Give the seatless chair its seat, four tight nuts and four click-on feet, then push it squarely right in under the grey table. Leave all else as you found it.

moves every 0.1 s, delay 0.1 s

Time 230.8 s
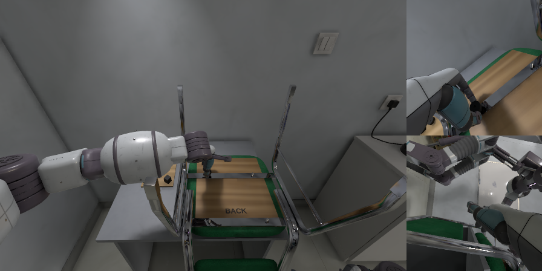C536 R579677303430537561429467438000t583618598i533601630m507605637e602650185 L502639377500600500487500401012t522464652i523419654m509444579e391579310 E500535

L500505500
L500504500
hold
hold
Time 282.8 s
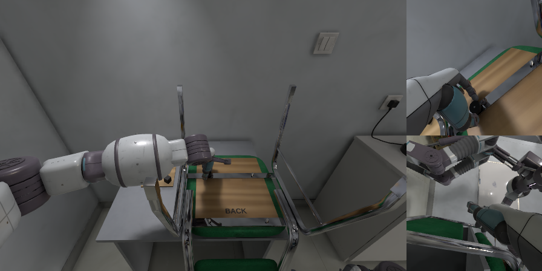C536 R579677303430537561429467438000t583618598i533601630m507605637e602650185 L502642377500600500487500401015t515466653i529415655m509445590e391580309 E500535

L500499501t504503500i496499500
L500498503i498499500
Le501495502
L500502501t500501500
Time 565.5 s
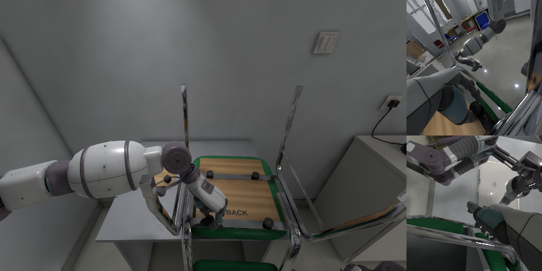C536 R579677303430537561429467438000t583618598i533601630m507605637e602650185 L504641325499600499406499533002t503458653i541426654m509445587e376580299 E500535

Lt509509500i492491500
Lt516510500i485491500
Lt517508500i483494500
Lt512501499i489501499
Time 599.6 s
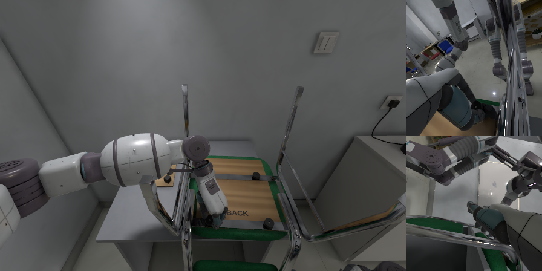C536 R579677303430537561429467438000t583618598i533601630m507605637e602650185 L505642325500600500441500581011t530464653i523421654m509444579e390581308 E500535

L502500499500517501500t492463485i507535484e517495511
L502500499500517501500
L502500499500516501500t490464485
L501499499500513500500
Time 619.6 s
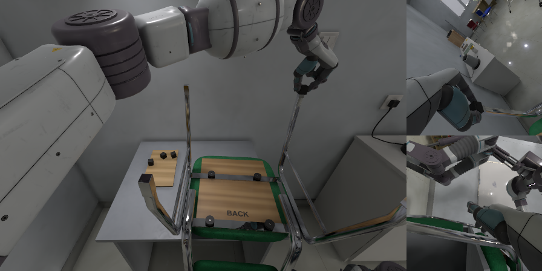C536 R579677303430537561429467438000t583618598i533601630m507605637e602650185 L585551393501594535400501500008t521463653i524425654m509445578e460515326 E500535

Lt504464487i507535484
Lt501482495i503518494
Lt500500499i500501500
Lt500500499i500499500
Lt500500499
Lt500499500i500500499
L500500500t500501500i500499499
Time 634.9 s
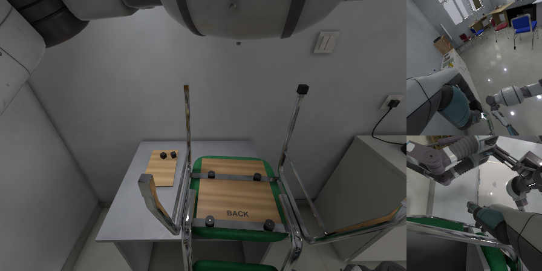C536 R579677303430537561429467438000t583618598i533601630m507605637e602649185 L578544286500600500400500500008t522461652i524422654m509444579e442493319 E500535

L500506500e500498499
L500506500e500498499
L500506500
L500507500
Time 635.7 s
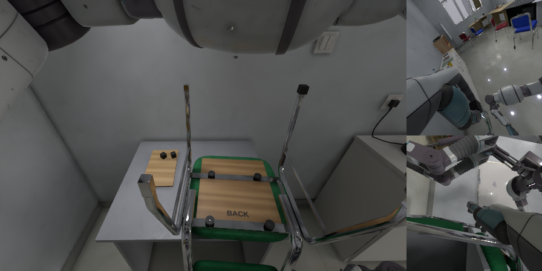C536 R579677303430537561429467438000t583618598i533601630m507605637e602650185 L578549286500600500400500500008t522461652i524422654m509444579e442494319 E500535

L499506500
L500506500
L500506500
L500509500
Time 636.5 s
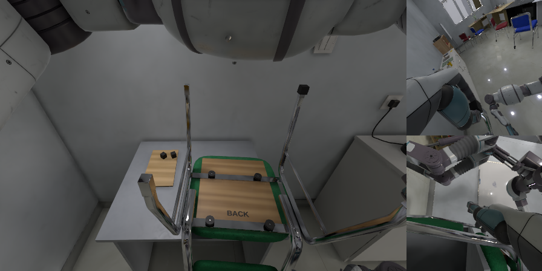C536 R579677303430537561429467438000t583618598i533601630m507605637e602650185 L578551286500600500400500500007t522461652i524422654m509444579e442495320 E500535

hold
hold
Lt504473490i504526490
L500502500t505465486i506533486
L500505500t506464485i507534485
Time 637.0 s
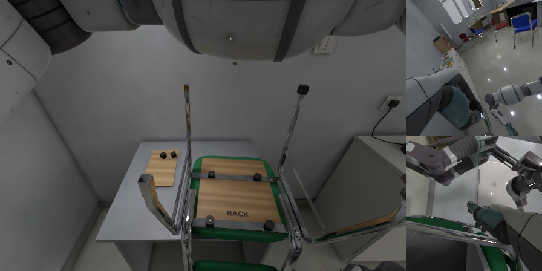C536 R579677303430537561429467438000t583618598i533601630m507605637e602650185 L578551286500600500400500500007t521461652i523422654m509444579e442495320 E500535

L500507500
L500509500
L500511501
L500513501
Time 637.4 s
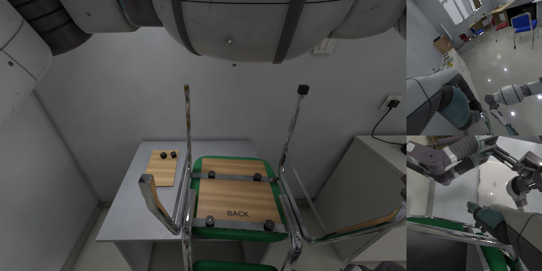C536 R579677303430537561429467438000t583618598i533601630m507605637e602650185 L578551286501600500400501500007t521460652i523422654m509444579e443496320 E500535

L500515501
L500517502
L500519502
L501501503500500501500
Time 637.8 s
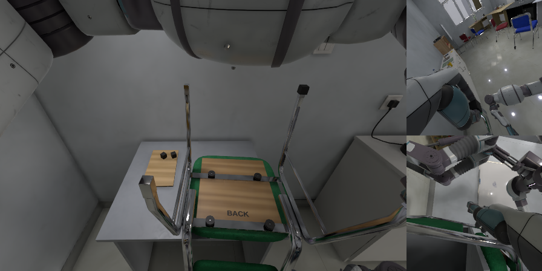C536 R579677303430537561429467438000t583618598i533601630m507605637e602650186 L579552286501600500400501500006t521460652i523422654m509444579e443497321 E500535

hold
L501502503
hold
hold
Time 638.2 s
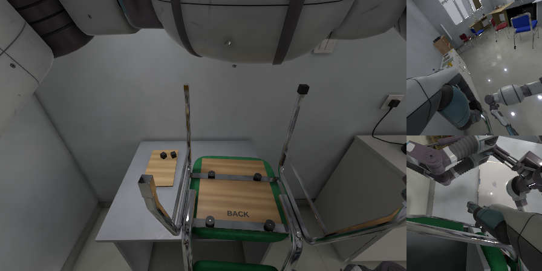C536 R579677302430537561429467438000t583618598i533601630m507605637e602649185 L578551286501600500400501500007t521460652i523422654m509444579e442497320 E500535

hold
L499501500500500501500
L499500500
L500499500
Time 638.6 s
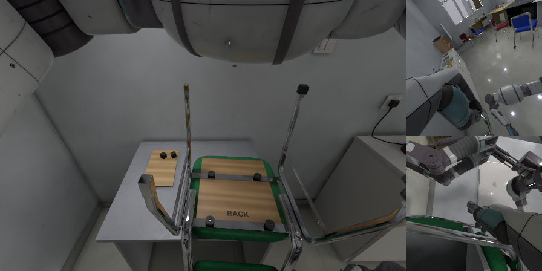C536 R579677303430537561429467438000t583618598i533601630m507605637e602650185 L578551286500600500400500500007t521460652i523422654m509444579e442497320 E500535

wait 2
Lt502481494i503518494
Lt500501500i500501500
Li500499500
hold
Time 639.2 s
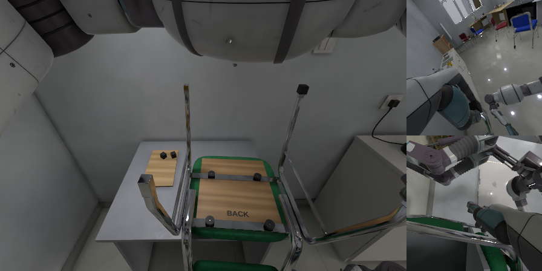C536 R579677303430537561429467438000t583618598i533601630m507605637e602650185 L578551286500600500400500500009t521462653i523421654m509444579e442496320 E500535

Lt500500499i500500499
Li500500499
Lt500503500i499498500
hold
L499497501t501508501i499493501m500501505
L498490502500499500500m500502509
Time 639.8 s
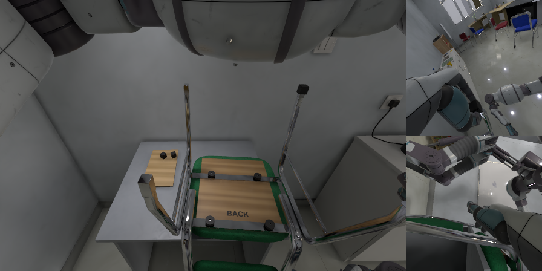C536 R579677303430537561429467438000t583618598i533601630m507605637e602650185 L578551286500600500400500500014t521465652i523417654m509444579e443496320 E500535

L494483507499498500500i499496501m500502509
L487477514497496499500m499500507e482496497
L477475524494493499500i500501500m499499505e469499497
L469477534492490499500m500500503e461503497
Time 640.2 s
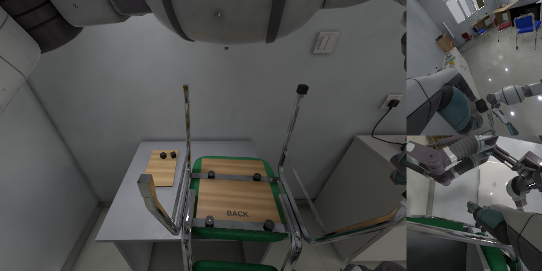C536 R579677303430537561429467438000t583618598i533601630m507605637e602650185 L574543290501600497400501496022t522471653i522412655m509446590e438495319 E500535

L464481540491488499500m500500502
L462483542491488499500
L462484542491488499500
L463484542492488499500e461510493
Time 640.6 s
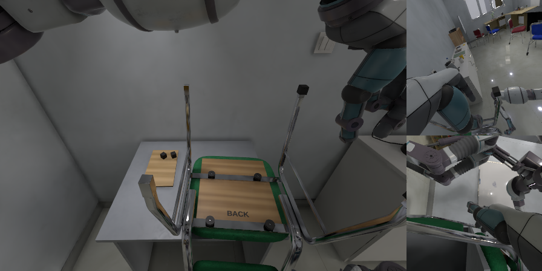C536 R579677303430537561429467438000t583618598i533601630m507605637e602650185 L560536306504599485402501479022t522471653i522413655m508446592e421499318 E500535

L463490540493488500500e463507491
L462498537494489500500e464510491
L461509534496491500500e464514491
L461520532498493500500
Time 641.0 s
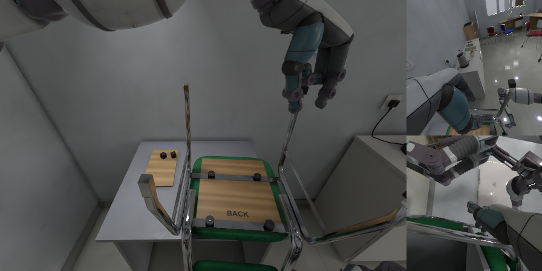C536 R579677303430537561429467438000t583618598i533601630m507605637e602650185 L544532322509597476407500463022t522471653i522413655m508446592e405503315 E500535

L461527530500493500500
L460529529500493500500
L460529529500494501500e468519488
L460530529500494501500e470518487
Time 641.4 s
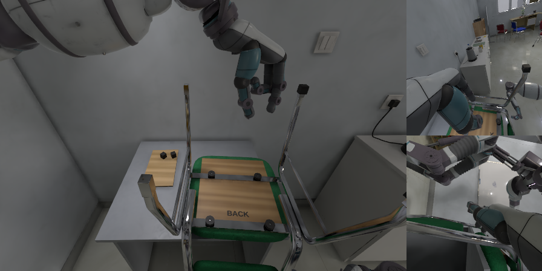C536 R579676303430537561429467438000t583618598i533601630m507605637e602649185 L527543334512596476411500454022t522471653i522413655m508446592e390512311 E500535

L461530529501494501500e470519486
L461530529501494500500e471519485
L460529529500494500500
L460529529500493500500
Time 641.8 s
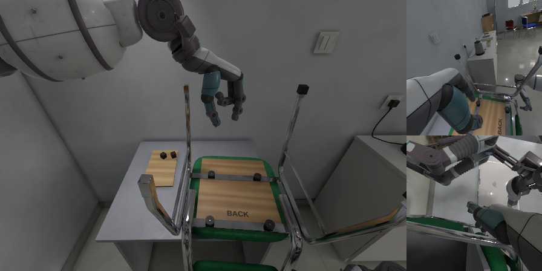C536 R579677303430537561429467438000t583618598i533601630m507605637e602650185 L511556346514597478415500447022t522471653i522413655m508446592e377520305 E500535

L460530529500493501500
L461529529501494501500e479515485
L461530529500494500500e482514486
L461530529500494500500
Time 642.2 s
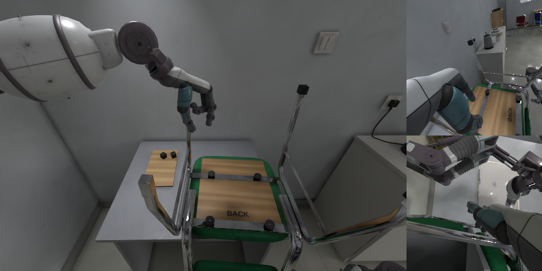C536 R579677303430537561429467438000t583618598i533601630m507605637e602650185 L494568358515597479421499439022t522471653i522413655m508446592e368529299 E500535

L460530529500493500500
L460530529501493501500
L460529529501494501500e487512488
L461530528501494500500e489510489
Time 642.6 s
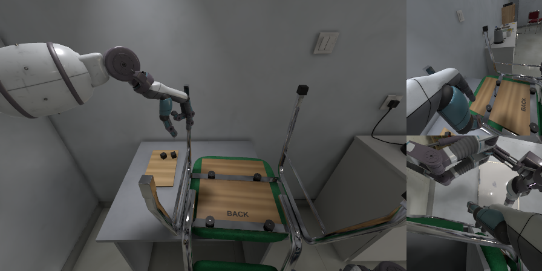C536 R579677303430537561429467438000t583618598i533601630m507605637e602650185 L477581370517596480427499432022t522471653i522413655m508446592e361536293 E500535

L461529529500494500500
L460529529500493500500
L460531529500493501500
L461530529501493501500
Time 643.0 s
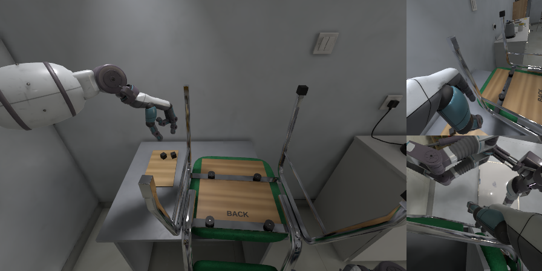C536 R579677303430537561429467438000t583618598i533601630m507605637e602650185 L460594382519596481433499425022t522471653i522413655m508446592e357542289 E500535

L462529529501494500500e497511497
L463531530501494500500
L469533531501495500500
L478536532
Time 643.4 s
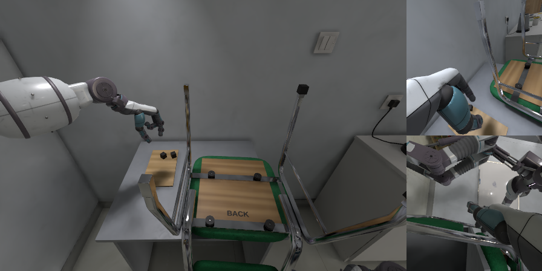C536 R579677303430537561429467438000t583618598i533601630m507605637e602650185 L447604392521596483439499421022t522471653i522413655m508446592e356547288 E500535

L486540534500499501500e518518517
L494543536e525519523
L498544537e529521525
L499545536e532525525
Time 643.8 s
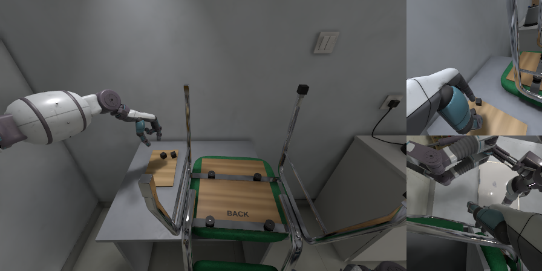C536 R579677303430537561429467438000t583618598i533601630m507605637e602649185 L439622408521596483441499419022t522471653i522413655m508446592e363555295 E500535

L499544532501501500500e532524521
L499543526
L500537518
L501528509
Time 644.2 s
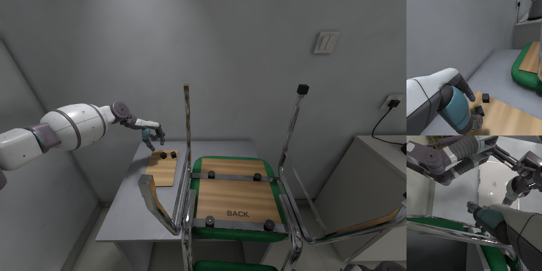C536 R579677303430537561429467438000t583618598i533601630m507605637e602649185 L438641420521596483440499420022t522471653i522413655m508446592e376565304 E500535

L501515503
L501507500
hold
hold
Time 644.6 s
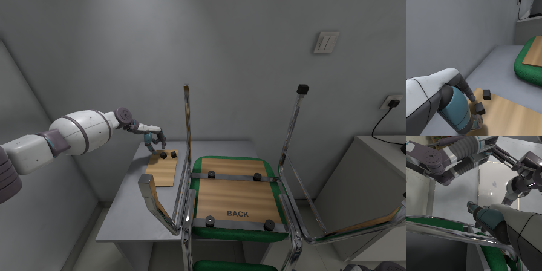C536 R579677303430537561429467438000t583618598i533601630m507605637e602650185 L438647422521596484440499420022t522471653i522413655m508446592e381570306 E500535

L500500500
L502503501
L506508502
L509514503
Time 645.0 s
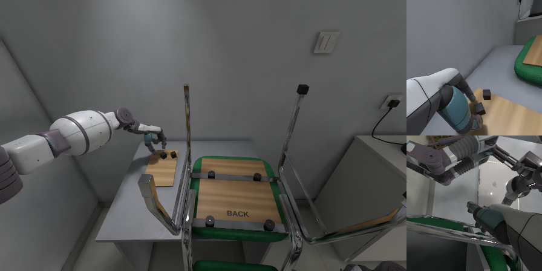C536 R579677303430537561429467438000t583618598i533601630m507605637e602650185 L439647422521596484440499420022t522471653i522413655m508446592e381570306 E500535

L509517503
L507518502
L503516501
L500512500
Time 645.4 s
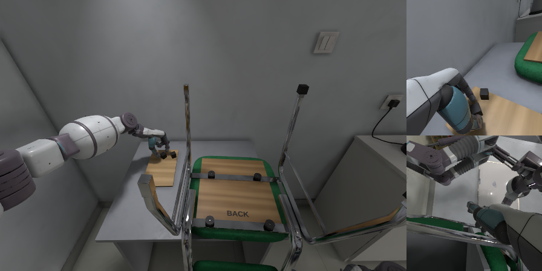C536 R579677303430537561429467438000t583618598i533601630m507605637e602650185 L442653423520596483440499420022t522471653i522413655m508446592e385574308 E500535

L500509499
L500506500
Le501497501
L500500500
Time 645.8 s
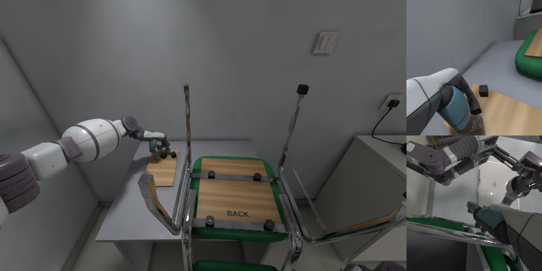C536 R579677303430537561429467438000t583618598i533601630m507605637e602650185 L442658423521596484440499420022t522471653i522413655m508446592e387577308 E500535

hold
L500501499500501500500t500498500i501503500
Lt500494500i501507500
L500500500t500491500i501510500
